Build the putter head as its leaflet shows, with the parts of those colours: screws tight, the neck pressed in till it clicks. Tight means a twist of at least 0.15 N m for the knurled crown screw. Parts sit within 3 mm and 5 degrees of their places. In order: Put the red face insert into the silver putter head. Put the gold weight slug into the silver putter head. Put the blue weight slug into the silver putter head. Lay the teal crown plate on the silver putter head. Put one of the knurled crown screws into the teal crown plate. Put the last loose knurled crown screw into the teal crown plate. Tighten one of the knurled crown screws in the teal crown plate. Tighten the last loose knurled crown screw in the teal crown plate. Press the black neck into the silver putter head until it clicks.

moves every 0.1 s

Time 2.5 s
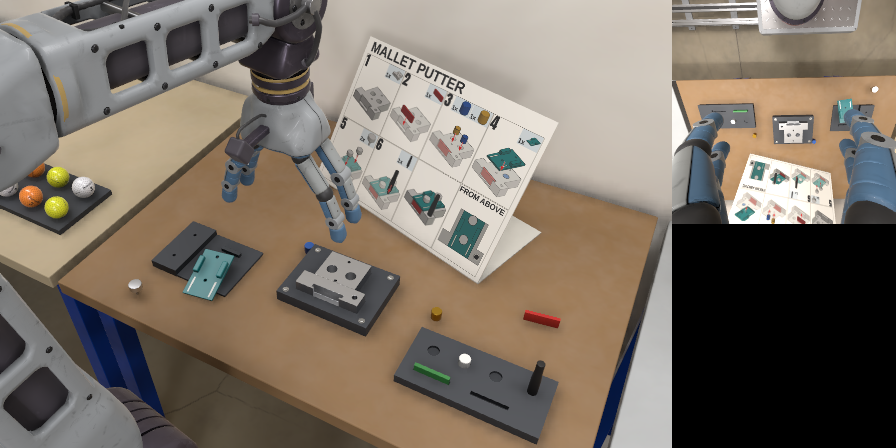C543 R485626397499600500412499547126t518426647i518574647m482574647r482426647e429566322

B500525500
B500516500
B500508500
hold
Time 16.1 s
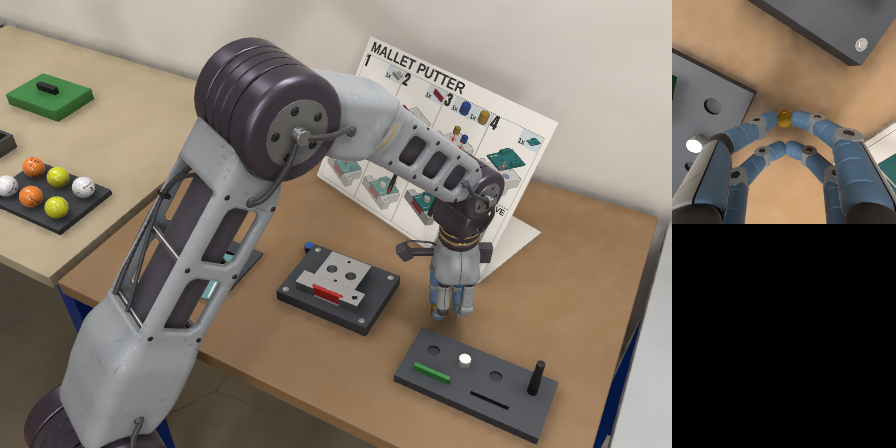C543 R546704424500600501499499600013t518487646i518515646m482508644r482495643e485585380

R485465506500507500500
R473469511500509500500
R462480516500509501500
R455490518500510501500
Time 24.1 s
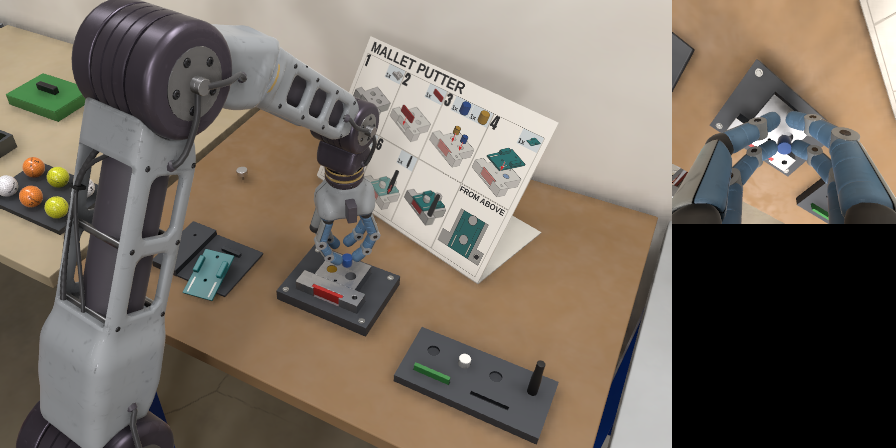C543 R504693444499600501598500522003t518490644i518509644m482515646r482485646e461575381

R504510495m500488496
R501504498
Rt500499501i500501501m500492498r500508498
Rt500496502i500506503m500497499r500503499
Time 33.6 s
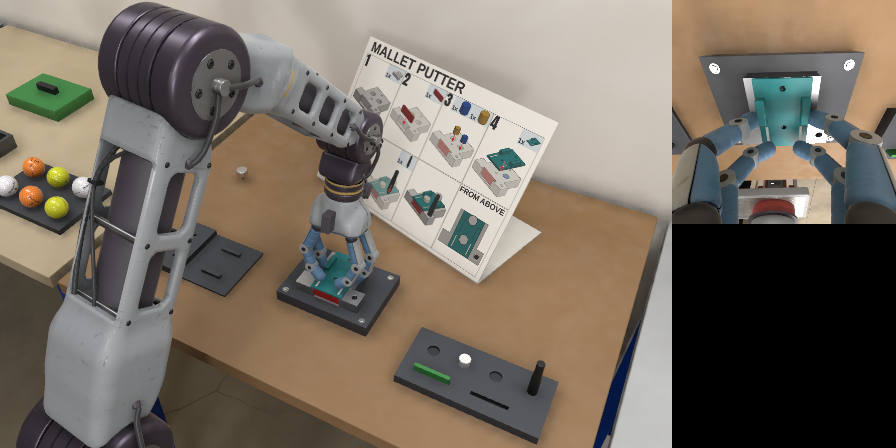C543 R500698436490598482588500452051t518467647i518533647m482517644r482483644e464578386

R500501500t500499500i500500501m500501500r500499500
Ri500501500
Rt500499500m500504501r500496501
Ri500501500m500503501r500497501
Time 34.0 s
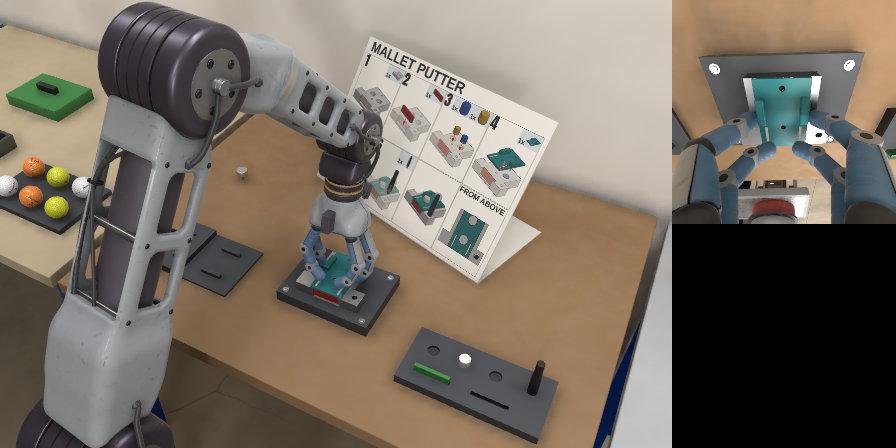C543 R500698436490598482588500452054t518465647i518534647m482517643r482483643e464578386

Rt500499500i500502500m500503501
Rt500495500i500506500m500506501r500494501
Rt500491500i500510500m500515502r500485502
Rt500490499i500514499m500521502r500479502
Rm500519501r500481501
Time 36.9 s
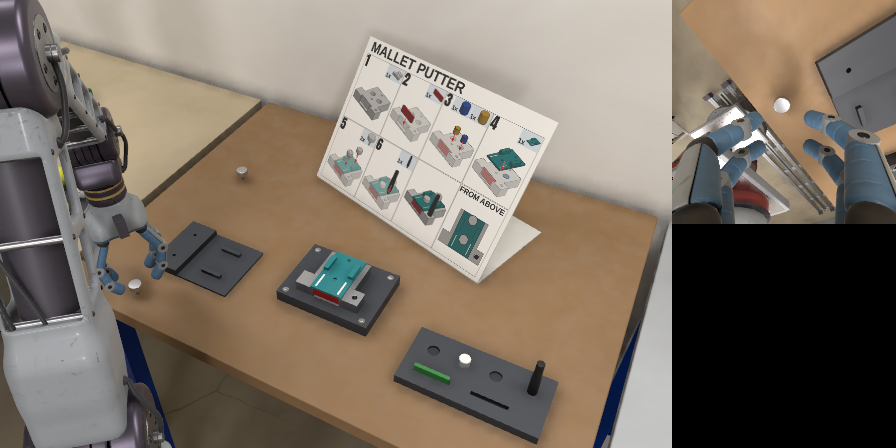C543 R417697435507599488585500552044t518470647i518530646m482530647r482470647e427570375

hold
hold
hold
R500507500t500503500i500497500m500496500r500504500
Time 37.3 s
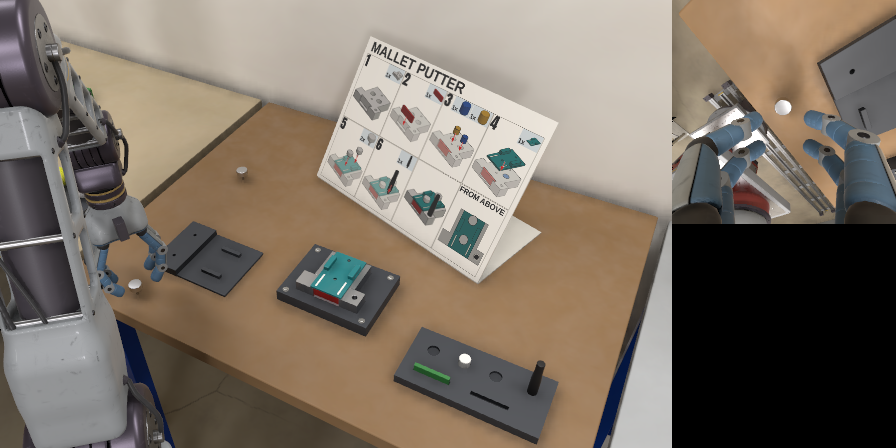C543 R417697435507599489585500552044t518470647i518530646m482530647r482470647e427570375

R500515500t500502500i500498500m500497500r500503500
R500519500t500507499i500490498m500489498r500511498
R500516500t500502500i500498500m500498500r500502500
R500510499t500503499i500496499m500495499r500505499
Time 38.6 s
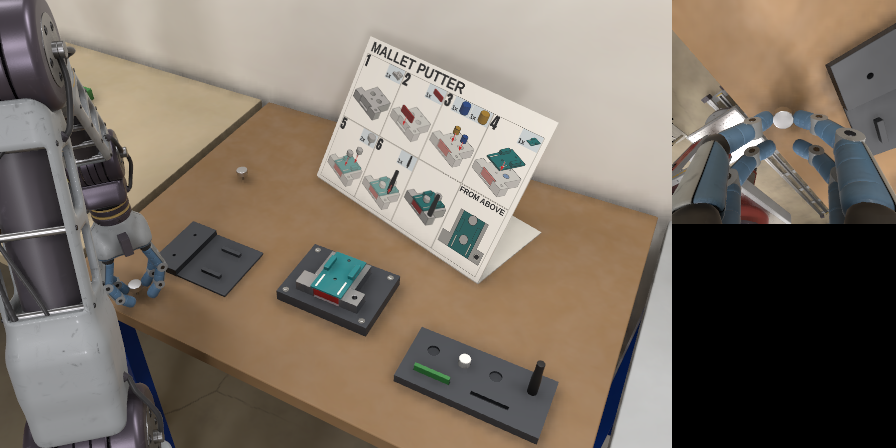C543 R417705434507599489585500552020t518482647i518518647m482518647r482482647e425572381

Rt500504498i500496498m500495498r500505498
Rt500507497i500490496m500491497r500509497
R500499500t500509496i500486494m500489495r500511495
R500490500500499500500
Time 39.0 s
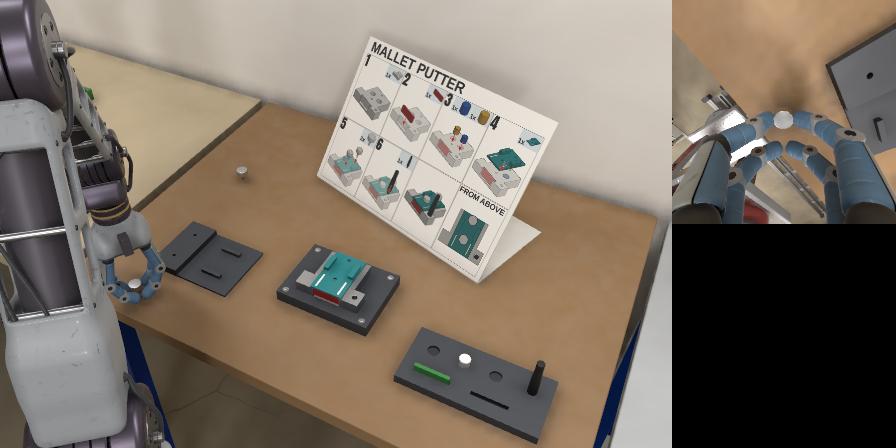C543 R417705434507599488585500552018t518483647i518517646m482507643r482492643e425572381

R502479501501496500500t500510496i500486495m500494497r500506497
R508466501501491500500m500496499r500504499
R518460501500487500500
R533466501499484499500
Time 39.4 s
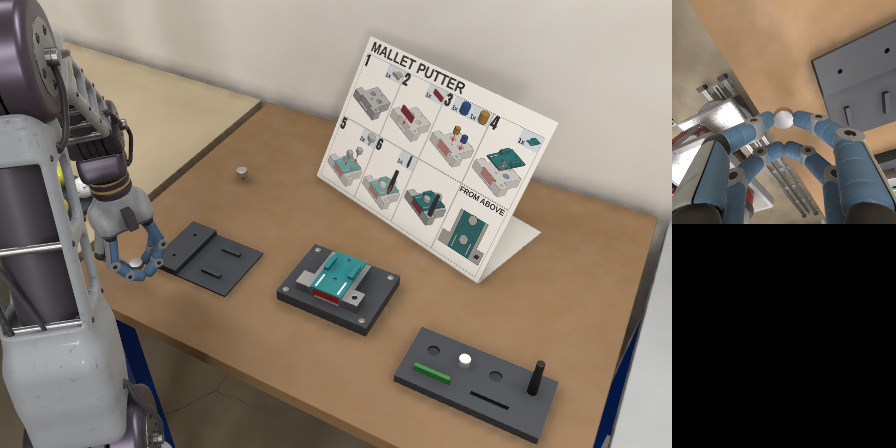C543 R422690435508599491577500564017t518484646i518517646m482506643r482493643e428568371

R546479501499483499500
R553491500499482499500
R556497500500482500500
R556501501500482500500
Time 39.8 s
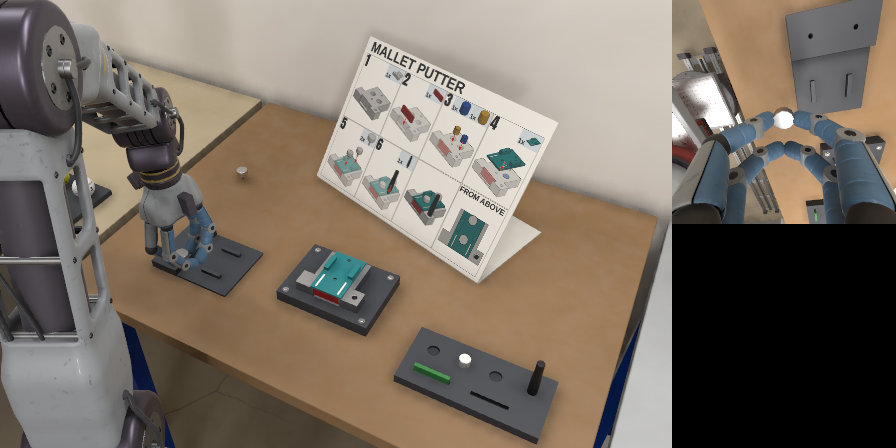C543 R441687435510599492561500579017t518484646i518517646m482506643r482493643e434567366

R556500501500482499500
R556500502500482498500
R556500501500483499500
R556501501500483499500
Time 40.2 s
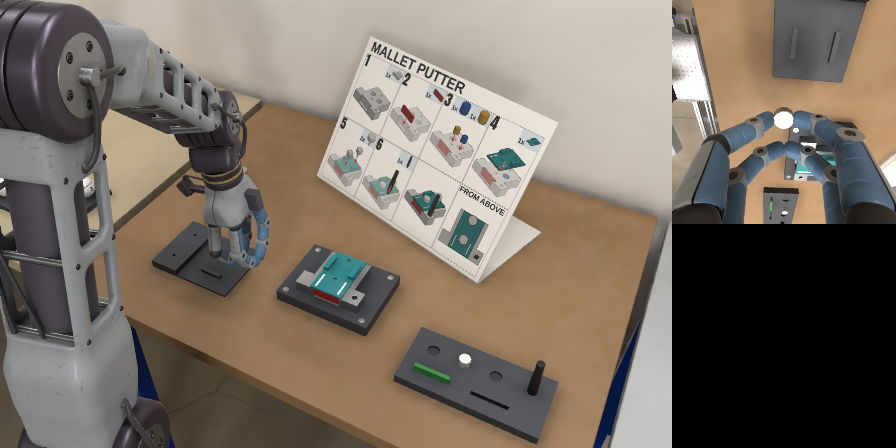C543 R467687435512599496536500593017t518484646i518517646m482506643r482493643e440567366

R556501501500482499500
R556501502500482499500
R556501502500483499500
R555503501500484499500
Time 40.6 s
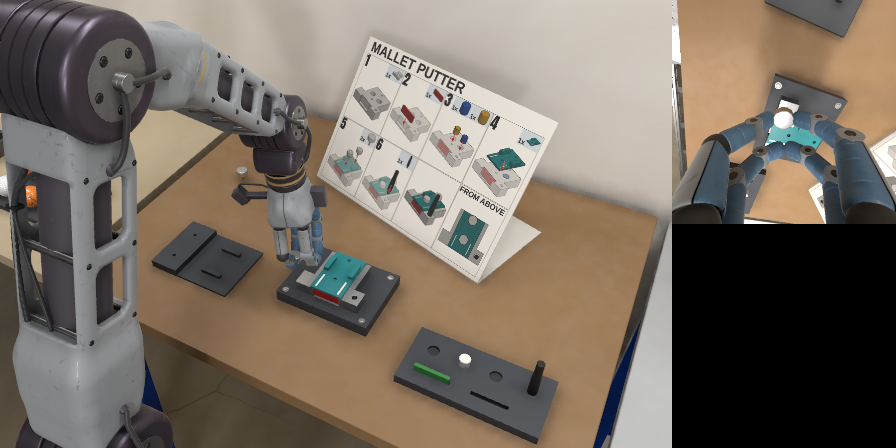C543 R491687436513599499511499599017t518484646i518517646m482506643r482493643e447568369

R551506501500486499500
R536511501500492499500
R520514501500497499500
R508511500
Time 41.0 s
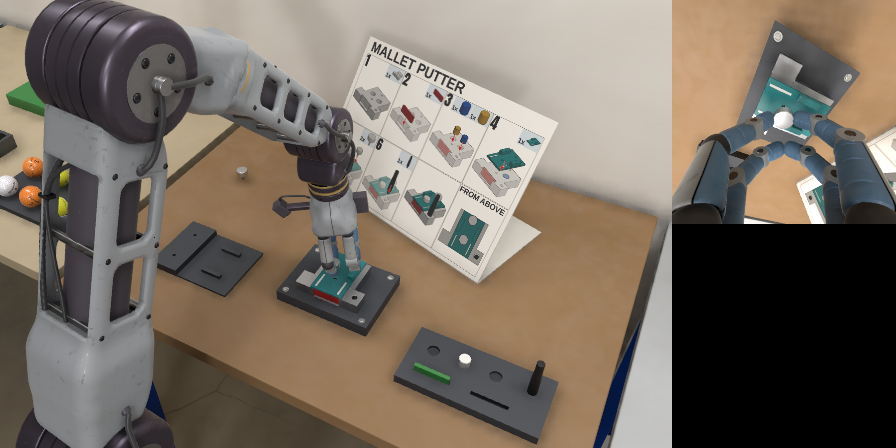C543 R504691436513599500501499600017t518484646i518517646m482506643r482493643e455571374

hold
hold
hold
R500501500501500499500
R499503500502500498500
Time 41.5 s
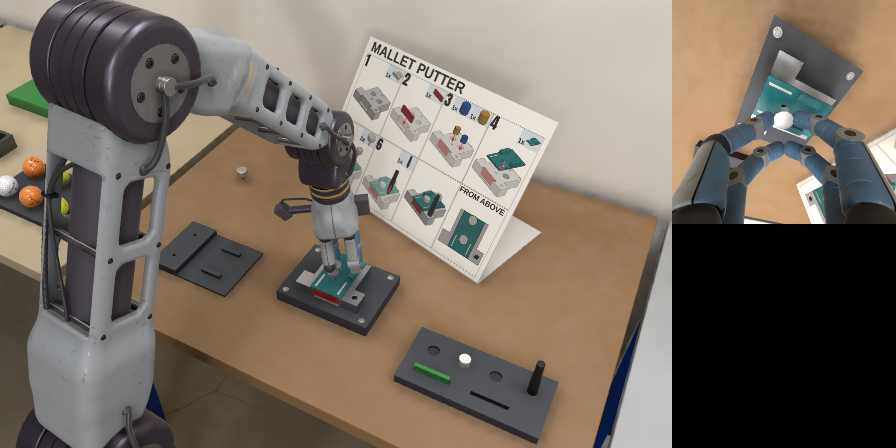C543 R504692436514599501501499600017t518484646i518517646m482506643r482493643e455571374

R499505500502500498500
R500506500
R500506500500500499500
R500504499
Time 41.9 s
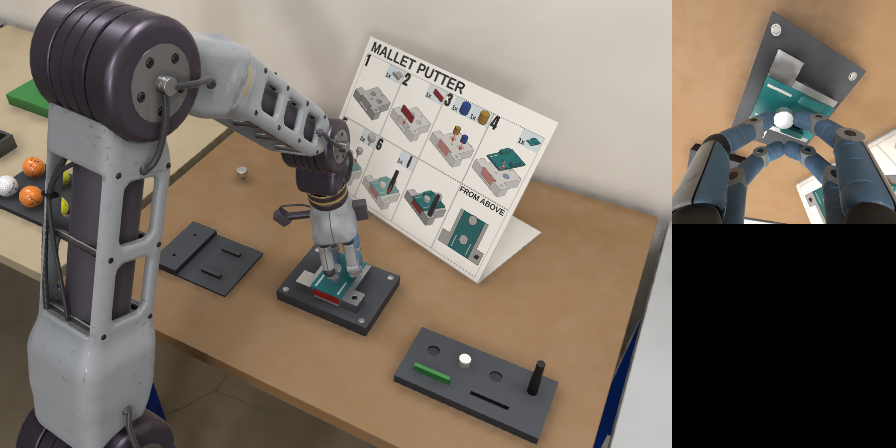C543 R504694436516599503501497600017t518484646i518517646m482506643r482493643e455571375

R500503500
R500504500
R500506500
R500504500
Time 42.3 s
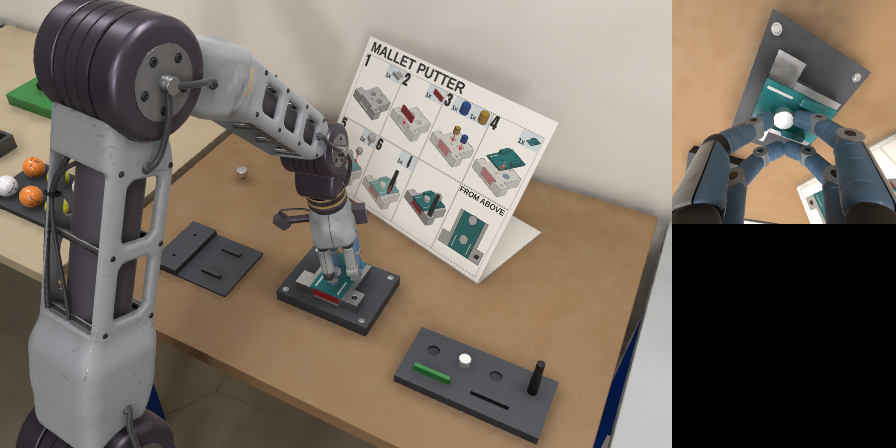C543 R504696436517599502501497600017t518484646i518517646m482506643r482493643e456572375

R500502500
R500500500
hold
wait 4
R499500499500508500500
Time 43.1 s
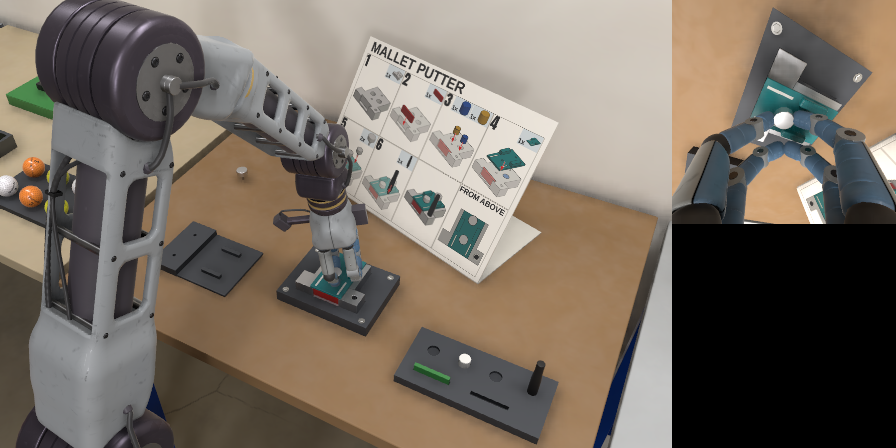C543 R504696436517599502501497600017t518484646i518517646m482506643r482493643e456572376

R499501498500516500500
R499501497500523500500
R499501497500527500500
R499501497500530501500
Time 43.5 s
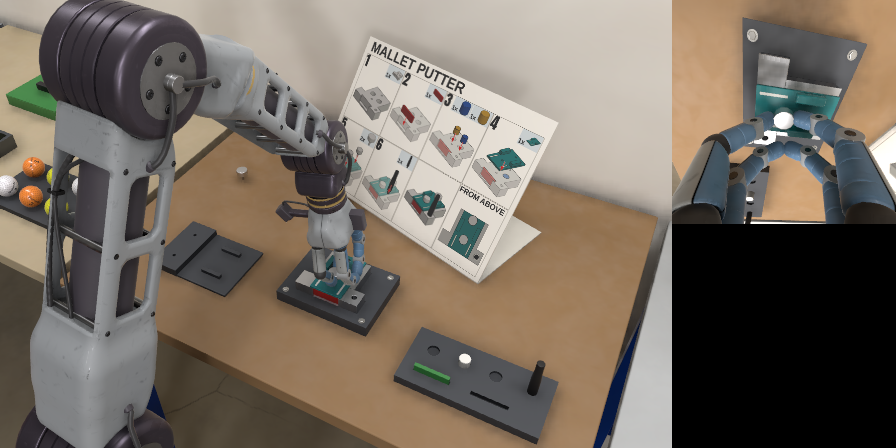C543 R504696434516599496536498593017t518484646i518517646m482506643r482493643e456572377

R498501497500531501500
R498501497500530500500
R497501497500529500500
R498501498500525500500
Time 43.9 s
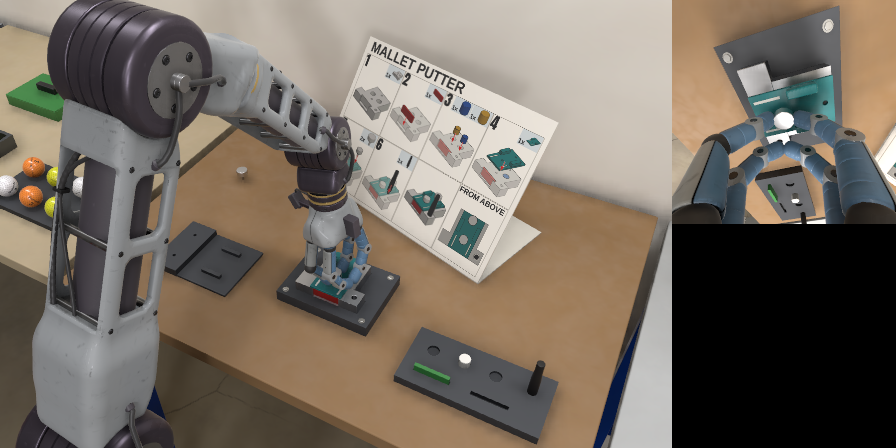C543 R503696433512599490571498570017t518484646i518517646m482506643r482493643e457573378

R498501498500520500500
R499501499500512500500
hold
hold
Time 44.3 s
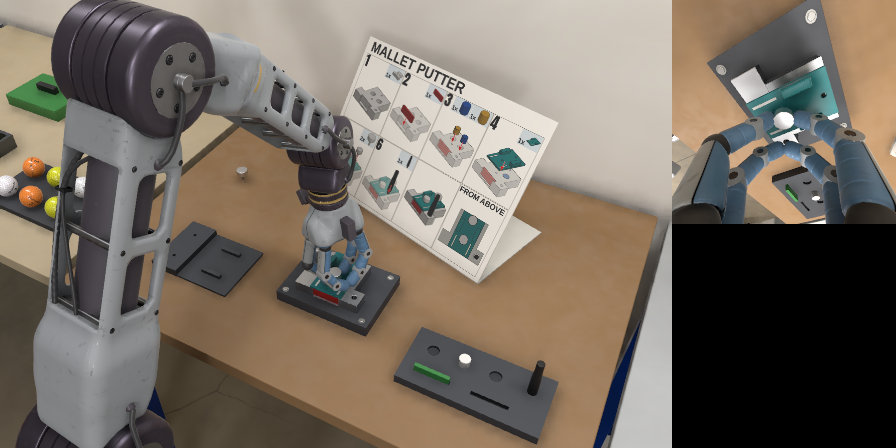C543 R502696432511599489581498559017t518484646i518517646m482506643r482493643e457573379

R500500500t500507498i500489497m500497499r500503499
Rt500502499i500496499m500499500r500501500
R500500500t500499500i500501500m500501500r500499500
hold
Rt500499500i500501500m500501500r500499500
Rt500499500m500501500r500499500
Rt500497500i500503500m500503500r500497500
R500498501t500494500i500507500m500511501r500489501
R499491502t500491500i500510500m500517502r500484502
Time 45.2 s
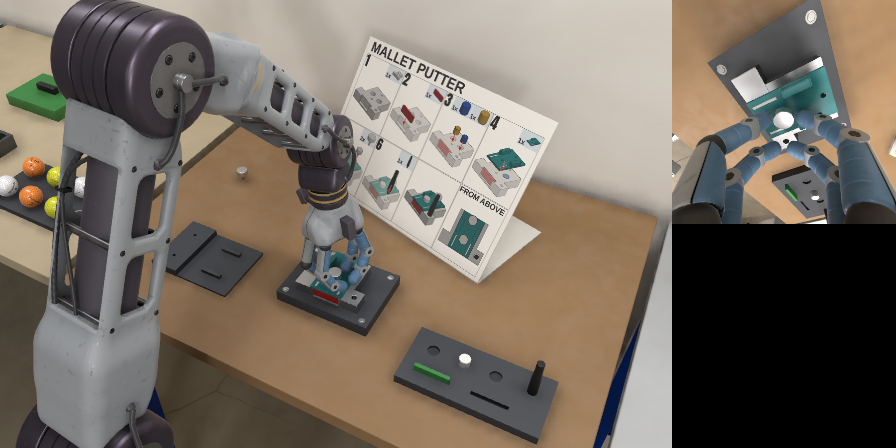C543 R502696433511599489580498559029t518478647i518523647m482513644r482486644e457573379

R496483507500499500500t500490500i500510500m500518503r500483503
R488482521500496500500t500494500i500506500m500513502r500487502
R479486537500494500500i500502500
R474493546500493500500
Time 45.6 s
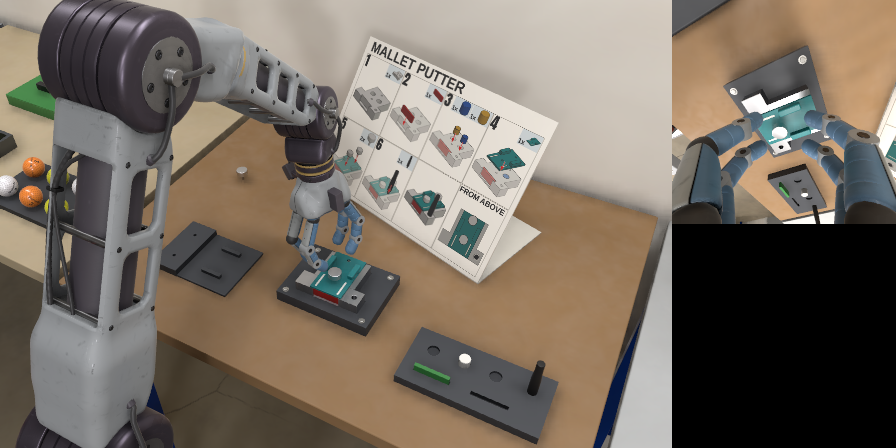C543 R496689443512599489577498564044t518470647i518530647m482528646r482472646e454573380

R472498549500493501500m500502500
R472501549500492501500r500499500
R471501550501492501500
R471500550501493500500
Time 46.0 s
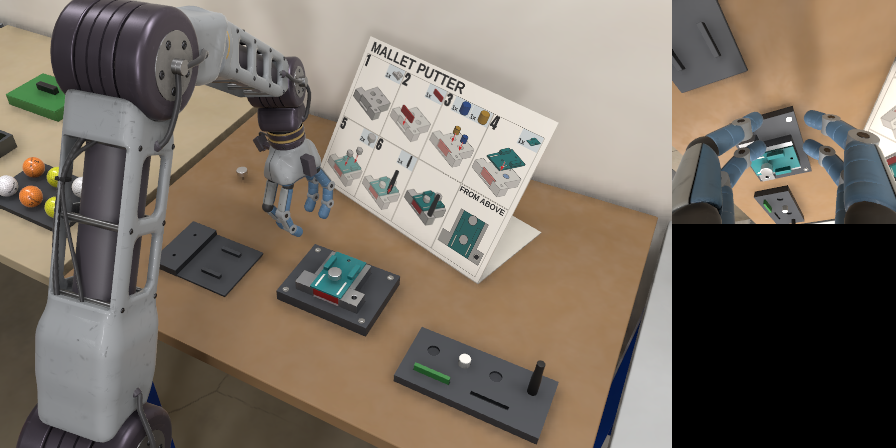C543 R484689464512599491569499572044t518470647i518530647m482530646r482471646e452578392

R472500550501493500500
R472500549501492501500
R472501549500492501500
R472501550500492501500
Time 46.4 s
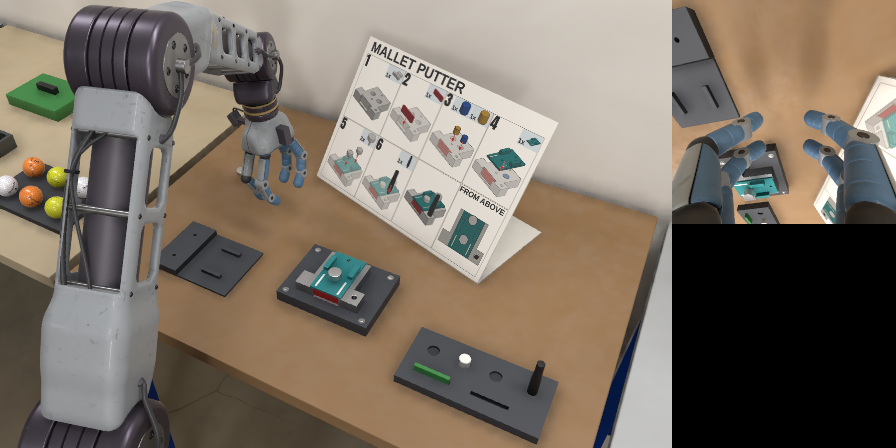C543 R472689485512599492561499579044t518470647i518530647m482530646r482470646e448586405

R472501550501492501500
R472500549501493501500
R472502549500493500500
R473508547500493500500
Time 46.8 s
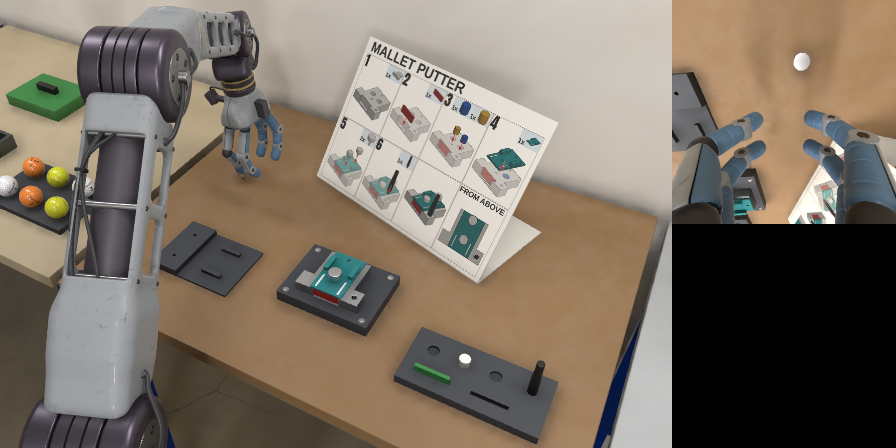C543 R461689505512599493552500586044t518470647i518530647m482530646r482470646e443597419

R476514542501494500500
R484519528
R492521514
R499515504
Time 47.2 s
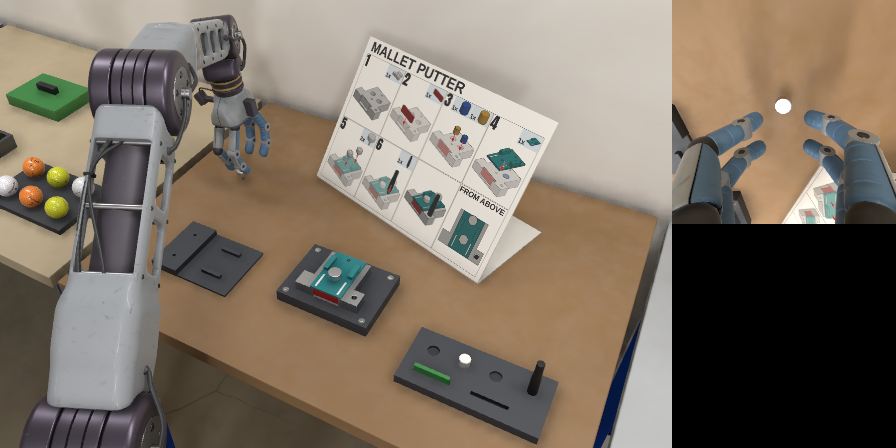C543 R455696515513599494548499587044t518470647i518530647m482530646r482470646e440609429

R500506501
hold
hold
R500507500t500502500i500498500m500499500r500501500
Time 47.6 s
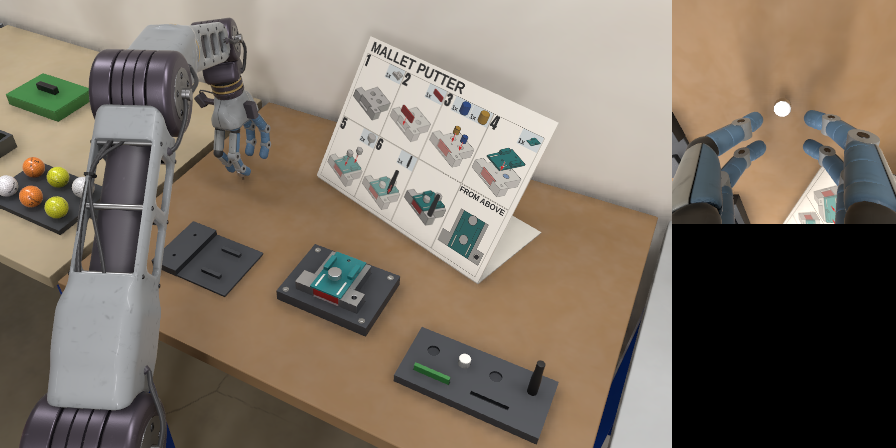C543 R455698516512599495548499587044t518470647i518530647m482530646r482471646e440610429

R500514499i500499500
R500517499t500504499i500494499m500494499r500506499
R500514500500499500500t500501500i500499500m500499500r500501500
R500509500t500502500i500497500m500497500r500503500
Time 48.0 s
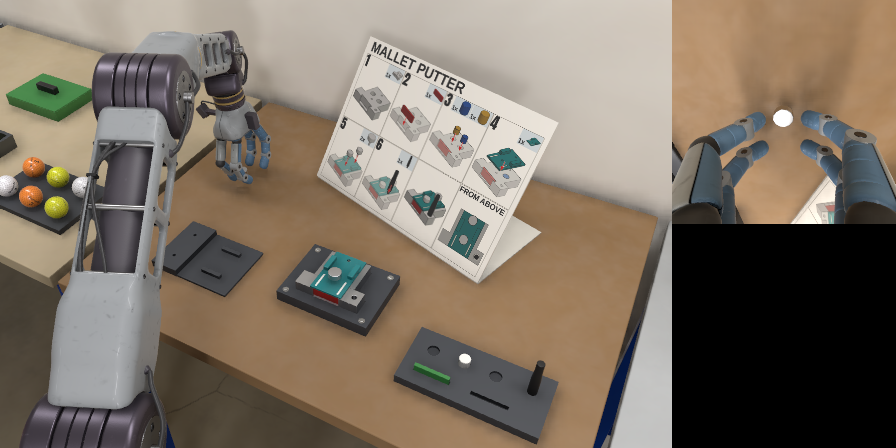C543 R455704516512599494548499588038t518473646i518527646m482527646r482474646e440611430

R500504500t500503500i500496500m500497500r500503500
Rt500501500i500499500m500500501r500500501
Rt500502500i500497500m500498500r500502500
Ri500499500r500501500
Rt500505500i500495500m500495500r500505500
R500501500t500507500m500492500r500507500
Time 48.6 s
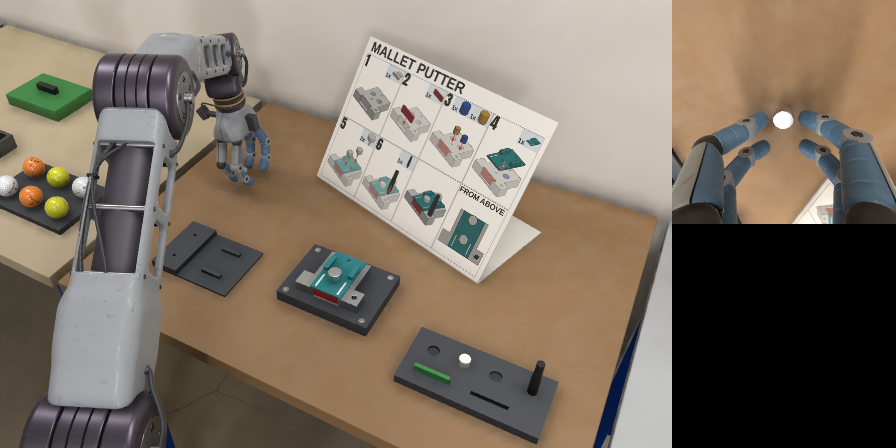C543 R455704516512599494548499588032t518476646i518523646m482525646r482476646e440612430

Rt500507500i500495500m500490500r500510500
Ri500495500m500495500r500505500
Rt500504500i500495500m500495500r500505500
Rt500501500i500498500m500499500r500501500
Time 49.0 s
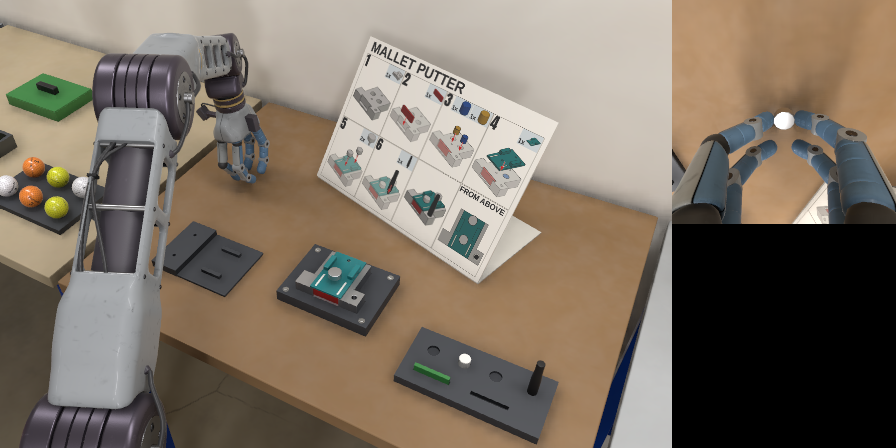C543 R455705516512599494548499588020t518483647i518519647m482516647r482484646e440612430

Rt500505499i500494498m500494498r500506498
Rt500508497i500489496m500490496r500510496
R500499500t500509496i500487495m500488495r500511495
R501490500t500510496i500485495m500490496r500510496
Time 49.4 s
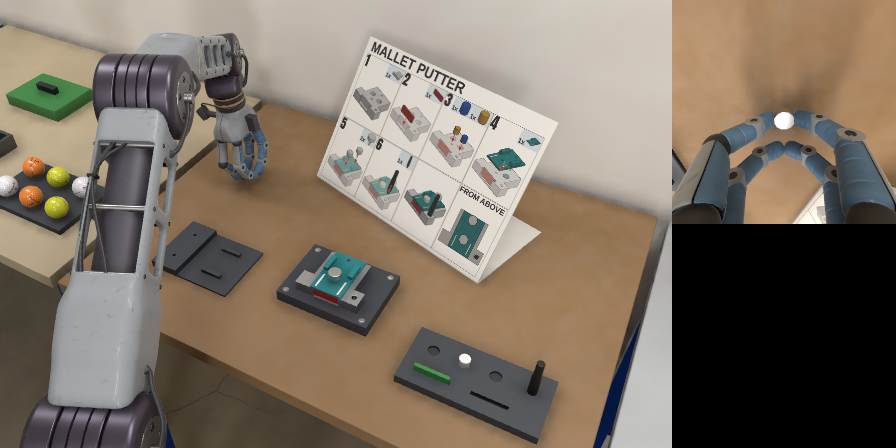C543 R455704515512599494548499588018t518484646i518518646m482506643r482493643e440612430

R502478499500499500500m500494498r500506498
R506466493500496500500
R512460485500493500500
R522467473500492500500
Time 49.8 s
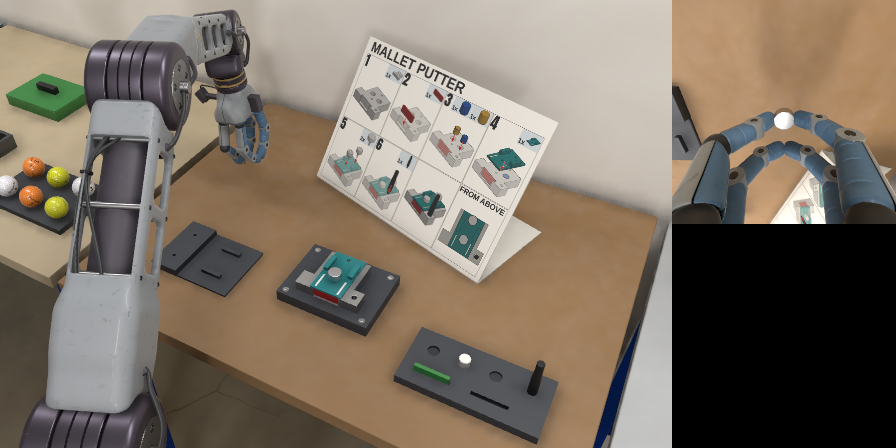C543 R458690511513599496542499591017t518484646i518517647m482506643r482494643e441605425

R529480463499492500500
R533491458499491500500
R534496456499491500500
R535499456500491500500
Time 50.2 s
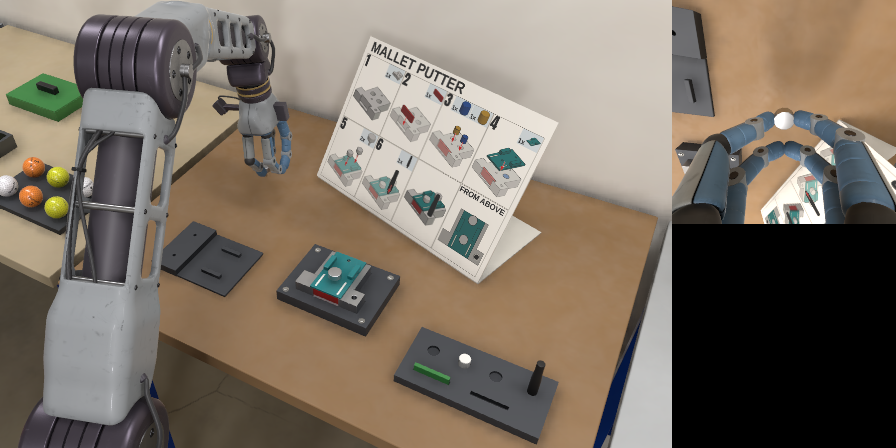C543 R472687494513599497530499595017t518484646i518517647m482506643r482494643e446591412

R535500456500492500500
R535500456499492500500
R535500456499492500500
R535499456500491500500
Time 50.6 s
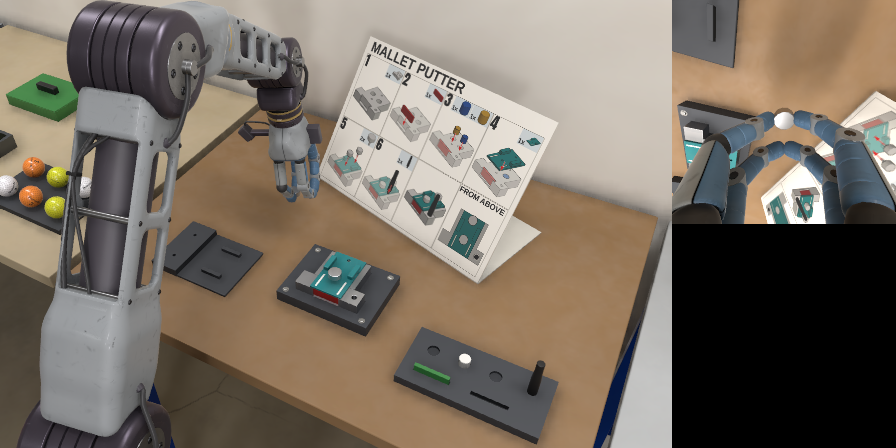C543 R487687475513599499518499598017t518484646i518517647m482506643r482494643e452582399

R535499456500491500500
R534500456499492500500
R534501456499492500500
R534502458499492500500
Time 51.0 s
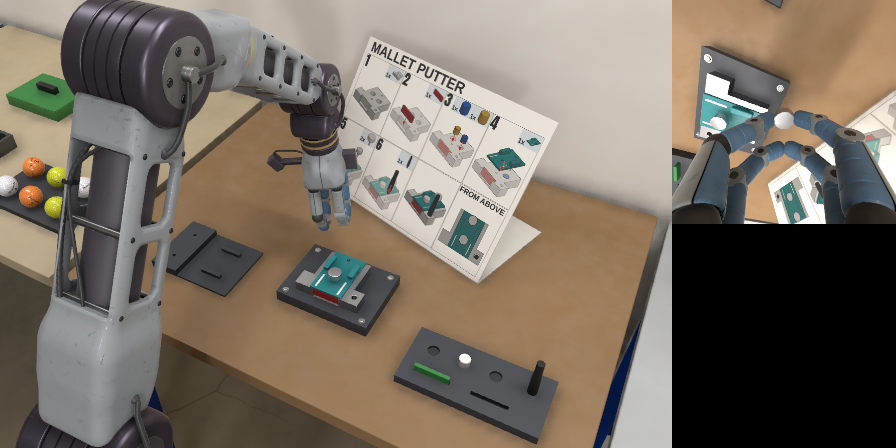C543 R501687457513599500506499600017t518484646i518517647m482506643r482494643e456577387

R531504461500493499500
R522510472
R513514483
R505512494499500500500
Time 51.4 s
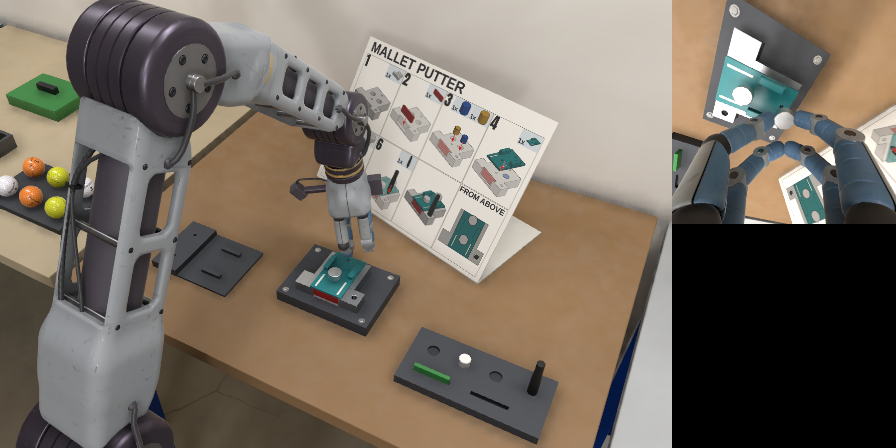C543 R510692447514599501501499600017t518484646i518517647m482506643r482494643e459575382

R501504498
hold
hold
R500501500502500499500
R500503499505500498500
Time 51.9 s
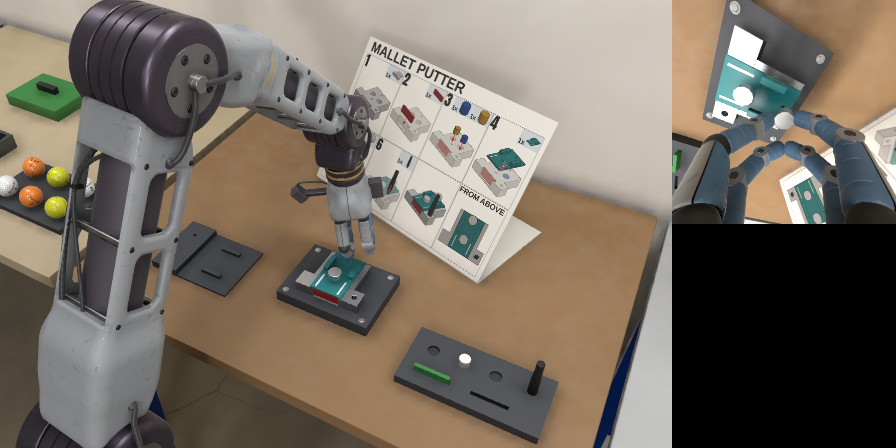C543 R510692447514599502501498600017t518484646i518517647m482506643r482494643e460575382

R500505498505500498500
R500505499503500499500
R500505499
R500504499
